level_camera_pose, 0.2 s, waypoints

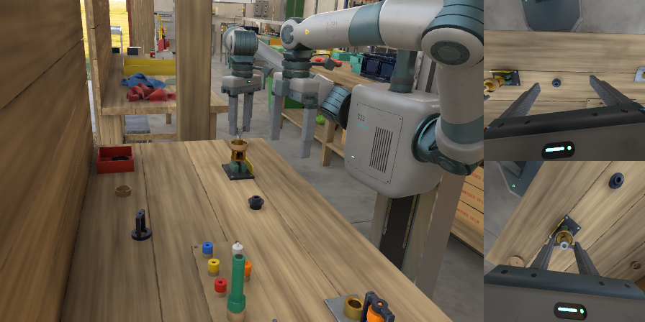R 10 347 1167, 0 100 0, -67 0 -74, 51. L 131 303 914, 0 100 0, 43 0 -90, 128. Base. Camera 494, 2 36 93, 100 -5 0
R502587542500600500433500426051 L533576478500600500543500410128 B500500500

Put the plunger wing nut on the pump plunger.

R502588542500600500433500426041
